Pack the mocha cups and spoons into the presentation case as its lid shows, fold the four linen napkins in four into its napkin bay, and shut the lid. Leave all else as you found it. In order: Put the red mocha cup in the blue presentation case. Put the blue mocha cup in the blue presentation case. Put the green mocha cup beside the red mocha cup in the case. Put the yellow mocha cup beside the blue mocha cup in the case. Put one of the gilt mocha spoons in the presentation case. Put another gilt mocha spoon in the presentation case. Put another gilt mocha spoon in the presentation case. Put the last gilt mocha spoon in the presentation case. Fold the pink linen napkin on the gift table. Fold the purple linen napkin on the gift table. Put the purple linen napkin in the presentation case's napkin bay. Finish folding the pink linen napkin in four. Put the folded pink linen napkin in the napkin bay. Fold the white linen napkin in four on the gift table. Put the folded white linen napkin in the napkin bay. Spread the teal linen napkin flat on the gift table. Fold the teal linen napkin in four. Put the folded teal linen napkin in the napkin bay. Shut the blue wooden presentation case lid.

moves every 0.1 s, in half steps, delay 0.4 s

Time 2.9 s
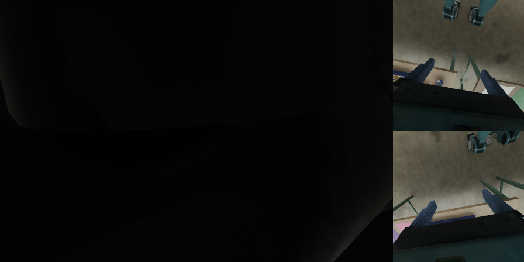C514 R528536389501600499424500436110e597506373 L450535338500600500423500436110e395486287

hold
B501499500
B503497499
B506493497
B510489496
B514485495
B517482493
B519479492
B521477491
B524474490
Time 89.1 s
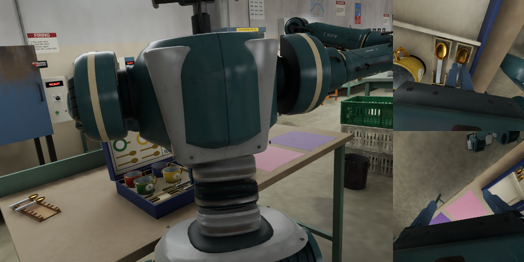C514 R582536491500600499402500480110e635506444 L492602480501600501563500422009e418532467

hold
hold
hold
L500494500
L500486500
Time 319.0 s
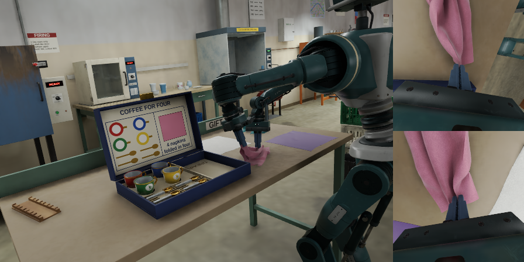C514 R567610588494599486409500542002e637527615 L545592547530595487561471427002e523522481

R506490502500504500500 L500500500
R509476502500506500500 L500498500
R510464500500508500500
R513456500500508500500 L500496500
R516456499500508500500 L501496498
R518456496498512499500 L501492498502500501500
R520460493498514496500 L502488497503500502500
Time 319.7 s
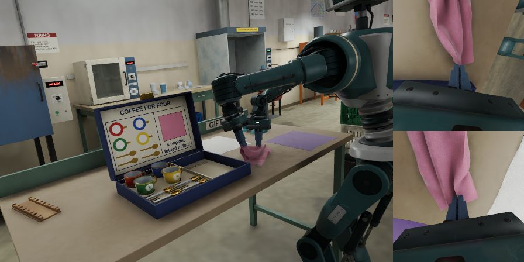C514 R568606588493599487410500544002e638525617 L545592547530595487561471427002e523522481

R525462486498514496500 L504482495506500505500
R527466483497516498500 L505478494508500506500
R529466481495518496500 L505476494508500506500
R529466481496518495500 L505476494506500505500
R529466481496516495500e513470510 L505476494506500505500
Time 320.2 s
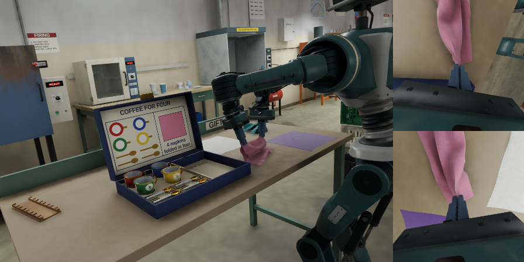C514 R573595587493599487415501553002e643518621 L545590547529595489562473426002e523521480

R529468481496516495500e512472507 L505476494508500506500
R527468480496518495500 L506476495508500506500
R528466479497518498500 L505476494507500508500
R528466479497516498500 L506474492507500508500
R527466480498514499500 L508472489508500506500
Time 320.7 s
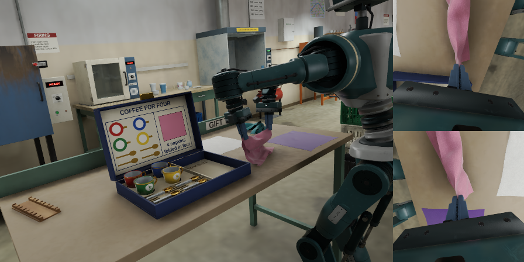C514 R581586582494599485425506566002e647512625 L546584545523597496563481425002e523519474

R524466481503510500500 L512470487508500506500
R521466478506504505500 L516468482508500506500e505484469
R518468479508500506500 L518468479507500508500e505482469
R517470480508500506500 L517470480507500508500e506486472
R513478485505500504500 L512478484505500504500e505490479
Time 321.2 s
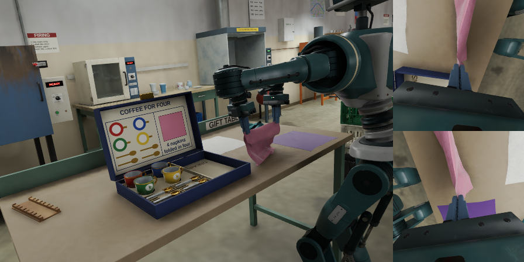C514 R588577577494598484435508576002e652506627 L548577543517598503564491424002e524516468

R507484490503500502500 L507486490503500502500
R504492495 L504494495
hold
hold
hold
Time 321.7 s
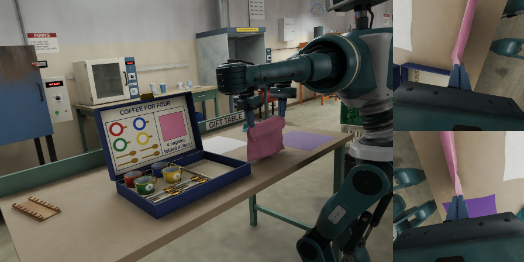C514 R592569572489599490436501577002e653499627 L552569538512599509564499423002e525512461

hold
hold
hold
hold
R500506500 L499506502
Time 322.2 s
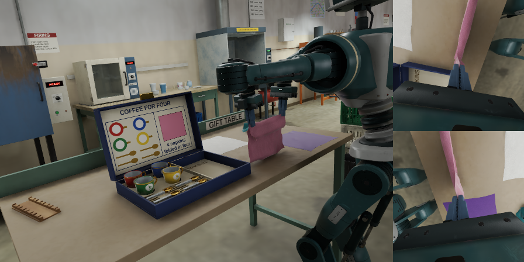C514 R593569572489599490436500577002e653498626 L552569538511599509564500423002e525512460

R499512502498500499500 L499512502498500499500
R496522505495500496500 L496522505495500496500
R494530508494500495500 L494530508494500495500
R490534513494500495500 L490532513494500495500
R485530517494500495500 L487530515495500494500
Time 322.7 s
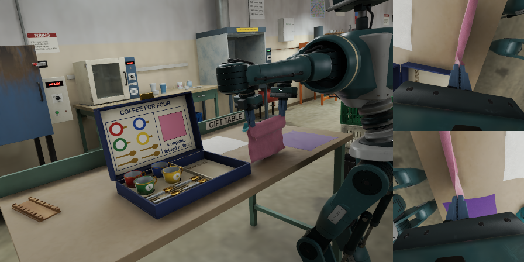C514 R593570572489599490436501577002e653498626 L552570538512599509564500423002e525512460

R483526520494500495500 L483526520495500494500
R481524523494500495500 L481524523494500495500
R481524526492500494500 L479522525494500495500
R479522525492500494500 L479522525494500495500
R479520525495500494500 L479520525494500495500
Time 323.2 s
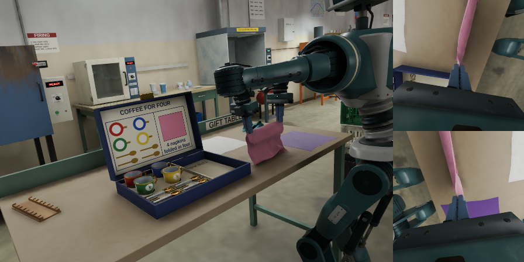C514 R590577575493599484436508576002e652504627 L550577541517599504564492424002e524515465

R478518526495500494500 L477518525492500494500
R478516526492500494500 L477516525493500492500
R478516526492500494500 L478516526493500492500
R478516526492500494500 L477516528494500495500
R478516526492500494500 L477516528494500495500
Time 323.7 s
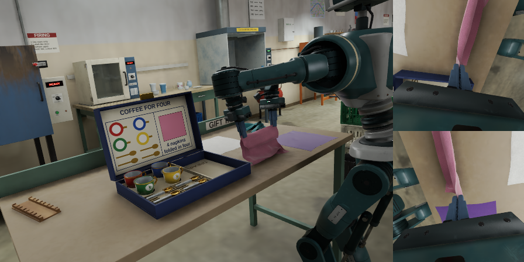C514 R585583581499598478436516575002e650510626 L545583547521598497563484424002e523517474

R478516526492502494500 L478514526494500495500
R479514525495500494500 L481512523494500495500
R484510518496500495500 L484510518494500495500
R490506513 L489508512
hold
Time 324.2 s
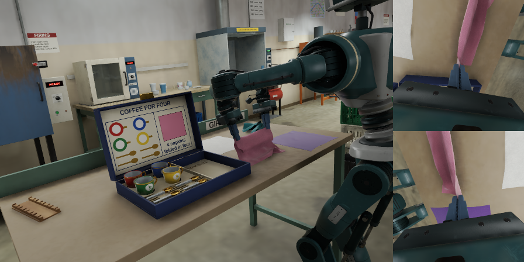C514 R579587588505596471438526574002e647516624 L538587554527596491562475426002e523520484

L499500502
R500500500498500499500
hold
hold
hold
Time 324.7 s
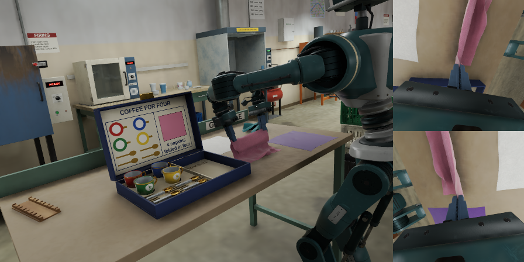C514 R576589592507595469439529573002e643519622 L536589558530595487561471427002e524522491

R502504497 L502504497498500499500
R504508495498500499500 L505508494497500498500
R510514490497500498500 L508514489495500496500
R515516483495500496500 L515516483495500496500
R518512479495500496500 L518512479495500496500
R521506475495500496500 L521508475495500496500
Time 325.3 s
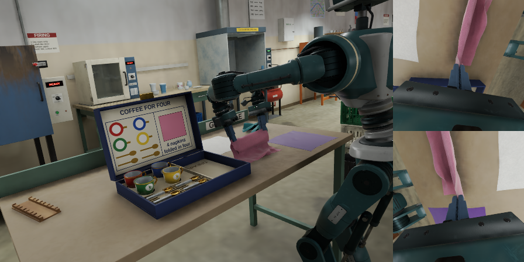C514 R576590591508594468439530573002e643519622 L536590557530594487561470427002e524522491

R523504475495500496500 L523504472496500495500
R525504473496500495500 L523502472496500495500
R523502472496500495500 L523502475495500496500
R521500475495500496500 L521502475495500496500e498494489
R516500482 L517500480497500498500
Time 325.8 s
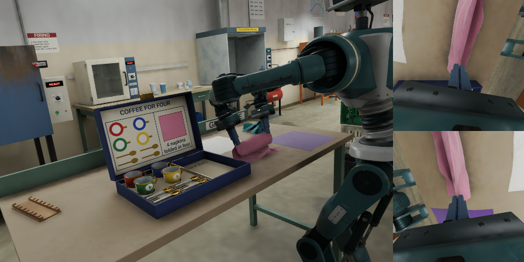C514 R580592587510593464439534572002e645521622 L540592553533593483560466428002e524523489

R511500488498500499500 L511498488498500499500
hold
L501502498
R500500500
hold
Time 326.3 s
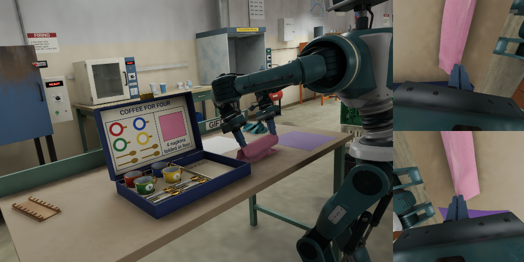C514 R585593581513591461441539571002e647522624 L545593547536591481559462429002e523523484

hold
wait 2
R502502497e496494499 L502500497
R505502494 L505502494
R508504489 L508506489
R511508488 L510508487
